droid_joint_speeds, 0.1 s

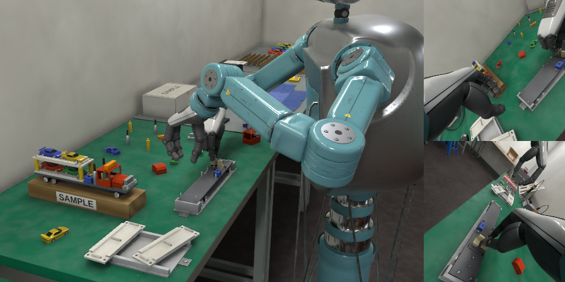R joints 55 22 -60 116 50 -76 8, 414 18 71, 0 1 -100, 40 91 1, 0, tips 16 39 124, 16 54 126, 6 45 63. L joints 58 66 -41 125 69 -72 21, 471 252 168, 0 0 -100, -87 50 0, 27, tips 15 -26 124, 24 -68 126, 6 -68 126. Torso joints 263. Base. Camera 384 1257 589, 3 -93 -36, -100 -3 1

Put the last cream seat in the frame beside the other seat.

[-0.06, 0.03, -0.01, -0.02, -0.01, 0.11, -0.10, 1.00, 0.000, 0.000, 0.000, 0.000, 0.000, 0.000, 0.000, 0.000, 0.000, 0.00, 0.00, 0.00, -0.01, 0.00, 0.01, -0.01, 0.72, 0.000, 0.000, 0.000, 0.000, 0.000, 0.000, 0.000, 0.000, 0.000, 0.000, 0.000, 0.000, 0.00]
